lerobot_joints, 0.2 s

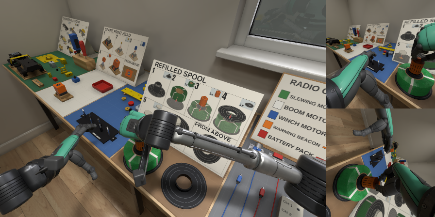R joints 60 26 -67 116 22 -72 1, 502 39 129, 53 -21 -82, 41 91 3, 2, tips 16 35 125, 16 60 126, 7 44 66, -10 42 59, -21 41 53. L joints -1 66 -19 130 9 -29 92, 479 179 91, 35 -56 -75, -94 -20 -29, 96, tips 15 37 106, 21 -130 107, 4 -131 108, -12 -131 104, -30 -124 85. Torso joints 221. Base. Camera 157 -6 520, 77 -6 -63, -7 -100 1
{"right_j1.pos": 60.0, "right_j2.pos": 26.3, "right_j3.pos": -66.9, "right_j4.pos": 116.0, "right_j5.pos": 22.5, "right_j6.pos": -72.2, "right_j7.pos": 0.6, "right_grip.pos": 2, "right_thumb_x.pos": 15.8, "right_thumb_y.pos": 34.9, "right_thumb_z.pos": 124.5, "right_index_x.pos": 16.1, "right_index_y.pos": 59.8, "right_index_z.pos": 125.9, "right_middle_x.pos": 6.8, "right_middle_y.pos": 44.0, "right_middle_z.pos": 66.1, "right_ring_x.pos": -9.8, "right_ring_y.pos": 42.3, "right_ring_z.pos": 59.1, "right_little_x.pos": -21.3, "right_little_y.pos": 41.2, "right_little_z.pos": 53.1, "left_j1.pos": -1.0, "left_j2.pos": 66.2, "left_j3.pos": -18.6, "left_j4.pos": 129.6, "left_j5.pos": 9.3, "left_j6.pos": -28.9, "left_j7.pos": 91.6, "left_grip.pos": 100, "left_thumb_x.pos": 15.1, "left_thumb_y.pos": 36.6, "left_thumb_z.pos": 105.5, "left_index_x.pos": 21.5, "left_index_y.pos": -130.0, "left_index_z.pos": 106.9, "left_middle_x.pos": 3.7, "left_middle_y.pos": -130.5, "left_middle_z.pos": 108.2, "left_ring_x.pos": -12.5, "left_ring_y.pos": -131.1, "left_ring_z.pos": 104.3, "left_little_x.pos": -30.3, "left_little_y.pos": -124.1, "left_little_z.pos": 84.6, "t1.pos": 221.2, "forward.pos": 0.0, "left.pos": 0.0, "turn_left.pos": 0.0}

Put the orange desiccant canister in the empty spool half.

{"right_j1.pos": 59.8, "right_j2.pos": 26.7, "right_j3.pos": -66.9, "right_j4.pos": 115.9, "right_j5.pos": 22.4, "right_j6.pos": -71.7, "right_j7.pos": 0.5, "right_grip.pos": 0, "right_thumb_x.pos": 16.5, "right_thumb_y.pos": 40.8, "right_thumb_z.pos": 122.7, "right_index_x.pos": 16.8, "right_index_y.pos": 53.6, "right_index_z.pos": 123.9, "right_middle_x.pos": 6.3, "right_middle_y.pos": 44.1, "right_middle_z.pos": 65.6, "right_ring_x.pos": -9.8, "right_ring_y.pos": 42.3, "right_ring_z.pos": 59.3, "right_little_x.pos": -21.0, "right_little_y.pos": 41.2, "right_little_z.pos": 52.6, "left_j1.pos": -1.0, "left_j2.pos": 66.2, "left_j3.pos": -18.6, "left_j4.pos": 129.6, "left_j5.pos": 9.3, "left_j6.pos": -29.0, "left_j7.pos": 91.6, "left_grip.pos": 100, "left_thumb_x.pos": 14.8, "left_thumb_y.pos": 37.0, "left_thumb_z.pos": 105.2, "left_index_x.pos": 21.4, "left_index_y.pos": -129.9, "left_index_z.pos": 107.0, "left_middle_x.pos": 3.7, "left_middle_y.pos": -131.0, "left_middle_z.pos": 107.4, "left_ring_x.pos": -12.6, "left_ring_y.pos": -131.9, "left_ring_z.pos": 103.7, "left_little_x.pos": -30.4, "left_little_y.pos": -125.7, "left_little_z.pos": 83.7, "t1.pos": 221.2, "forward.pos": 0.1, "left.pos": 0.0, "turn_left.pos": 0.0}
